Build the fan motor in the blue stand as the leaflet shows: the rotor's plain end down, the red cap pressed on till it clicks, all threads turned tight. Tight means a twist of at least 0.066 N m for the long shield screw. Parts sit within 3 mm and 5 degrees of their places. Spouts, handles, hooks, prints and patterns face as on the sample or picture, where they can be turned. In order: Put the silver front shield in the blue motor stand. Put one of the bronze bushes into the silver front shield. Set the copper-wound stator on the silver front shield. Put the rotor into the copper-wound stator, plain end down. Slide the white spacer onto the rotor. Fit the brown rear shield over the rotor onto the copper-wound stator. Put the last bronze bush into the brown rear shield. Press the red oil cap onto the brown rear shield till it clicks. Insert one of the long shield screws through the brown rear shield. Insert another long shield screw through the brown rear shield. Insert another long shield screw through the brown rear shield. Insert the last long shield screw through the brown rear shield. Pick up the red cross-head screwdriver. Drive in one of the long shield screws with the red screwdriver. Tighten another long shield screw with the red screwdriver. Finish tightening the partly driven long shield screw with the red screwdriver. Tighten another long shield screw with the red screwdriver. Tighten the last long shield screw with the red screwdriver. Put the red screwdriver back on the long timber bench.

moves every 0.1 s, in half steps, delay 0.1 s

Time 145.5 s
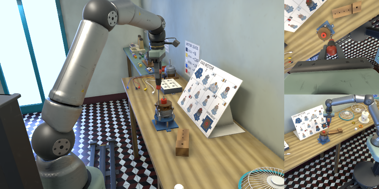C522 R514586504500600501475501403029e469512427

hold
hold
R502504499500500500500
R505508497
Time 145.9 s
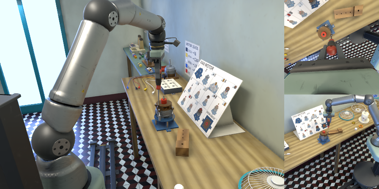C522 R514587504500600500477500403029e470512427

R505510497500502500500
R501510498500510500500
R499508498500536500500
R499502498500564500500
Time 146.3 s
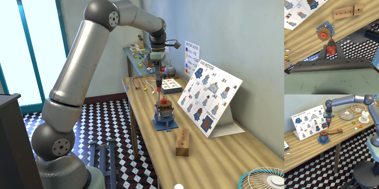C522 R515589503500600501465501406029e469512427

R497502497500578500500
R496502499498580499500
R496502499498580499500
R498502499500574500500
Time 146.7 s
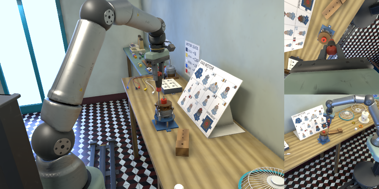C522 R514589503500600500418500443029e466511429

R498502499500546500500
R500502500500516500500
R500502500
R500502500500500500500
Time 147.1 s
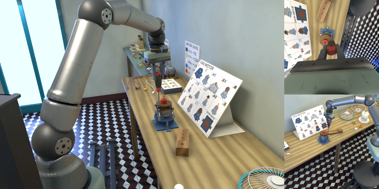C522 R514589503500600500408500461029e465511429

hold
R500502500500504500500
R498502499500532500500
R498502501500564500500
R497502503500578500500
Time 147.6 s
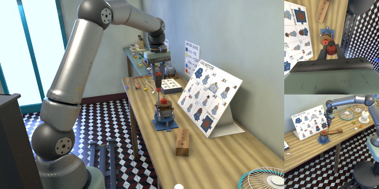C522 R513589503500600500402500478029e464511430

R497502503500580500500
R497502503500580500500e495500505
R497502503500580500500
R499502504500580500500
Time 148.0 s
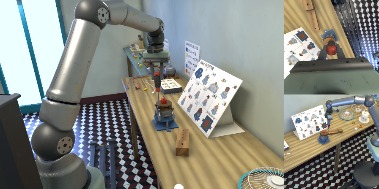C522 R513589504500600500407500538029e462511431

R499502504500580500500
R501502504500580500500
R501502504500580500500
R501502504501580498500
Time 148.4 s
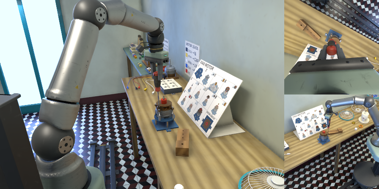C522 R512589504499600499446500584029e460511434

R501502502501580498500
R503502503501580498500
R503502503500580500500
R503502503501580498500
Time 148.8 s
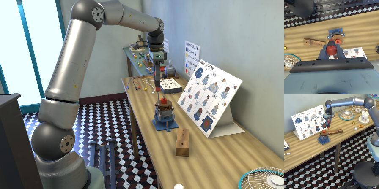C522 R512589505499600500504500600029e457512436

R504502501499580498500
R504502501499580498500
R504504501499580498500
R504504499499580498500
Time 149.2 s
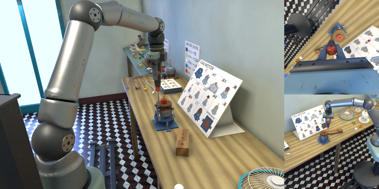C522 R513589505499600500561500579029e455512439

R504504499498580499500
R505504497498580499500
R503504497498580499500
R503504497498580499500
